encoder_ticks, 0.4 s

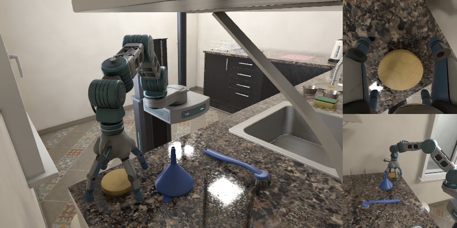R joints 74 -26 45 66 2 68 125, 435 -529 25, 0 -2 -100, -100 -9 0, 160, tips 0 -93 158, 93 0 158, 0 92 158, -93 0 158. Torso joints 595. Camera 927 -721 450, -71 57 -40, 63 77 -3
2885,1755,2561,2800,2068,2824,3474,160,0,-93,158,93,0,158,0,92,158,-93,0,158,595

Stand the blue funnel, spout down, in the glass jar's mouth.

2875,1755,2509,2789,2098,2877,3414,143,0,-81,158,81,0,158,0,81,158,-81,0,158,595
